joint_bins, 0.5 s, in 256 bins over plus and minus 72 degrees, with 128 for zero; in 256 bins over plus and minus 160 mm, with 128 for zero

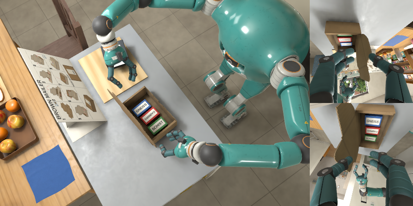R joints 124 62 -57 68 -62 86 29, 633 -112 1048, 11 61 -78, -96 -13 -24, 41, tips 0 -30 146, 12 28 147, -12 28 147. L joints 131 83 -89 90 -49 54 39, 631 176 985, 33 -63 -71, 94 27 20, 34, tips 0 26 145, 12 -25 146, -12 -25 146. Torso joints 327. Base. Camera 727 392 2018, -13 -34 -93, -83 55 -8

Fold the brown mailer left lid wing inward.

141 105 127 73 126 140 102 70 128 132 128 128 126 128 128 126 128 123 119 131 110 135 132 117 69 128 128 128 128 128 128 128 128 128 128 128 128 128
